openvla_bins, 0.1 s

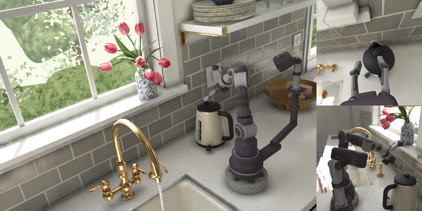R 246 -43 1436, -42 52 74, 67 -37 64, 44. Camera 867, -13 -90 -42

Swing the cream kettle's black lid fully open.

129 128 128 128 128 128 121
